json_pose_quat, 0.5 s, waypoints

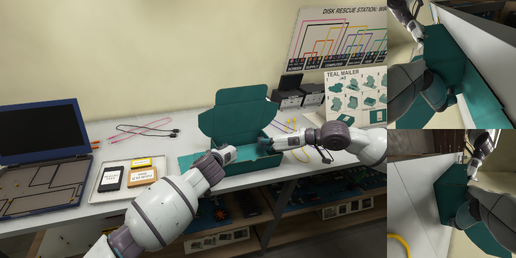R 817 -115 42, 83 13 -54, -11 99 6, 4, tips 17 46 154, 31 70 151, 6 71 151. L 823 115 38, 90 9 -42, -10 100 0, 0, tips 26 -43 134, 28 -61 135, 8 -58 78. Base. Camera 249 325 586, 80 -16 -58, -21 -98 -2
{"right": {"position": [0.817, -0.115, 0.042], "rotation": [0.475, -0.033, 0.878, 0.054], "gripper": 0.004, "thumb": [0.017, 0.046, 0.154], "index": [0.031, 0.070, 0.151], "middle": [0.006, 0.071, 0.151]}, "left": {"position": [0.823, 0.115, 0.038], "rotation": [0.538, -0.039, 0.842, 0.027], "gripper": 0.000, "thumb": [0.026, -0.043, 0.134], "index": [0.028, -0.061, 0.135], "middle": [0.008, -0.058, 0.078]}, "base": [0.000, 0.000, 0.000]}

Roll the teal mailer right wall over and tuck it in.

{"right": {"position": [0.820, -0.116, 0.017], "rotation": [0.484, -0.001, 0.875, -0.012], "gripper": 0.000, "thumb": [0.023, 0.064, 0.148], "index": [0.031, 0.061, 0.148], "middle": [0.006, 0.065, 0.147]}, "left": {"position": [0.830, 0.116, 0.029], "rotation": [0.570, -0.038, 0.820, 0.019], "thumb": [0.028, -0.064, 0.123], "index": [0.031, -0.047, 0.123], "middle": [0.009, -0.057, 0.080]}}
